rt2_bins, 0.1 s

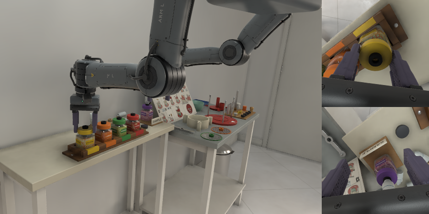R 574 -74 963, 0 0 -100, 0 100 0, 94. L 404 337 911, 0 0 -100, 39 92 0, 53. Base. Camera -434 572 1220, 81 -53 -24, -53 -84 7

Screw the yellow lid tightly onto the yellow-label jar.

0 128 128 128 128 128 128 0 128 128 128 128 128 88 139 128 128 128
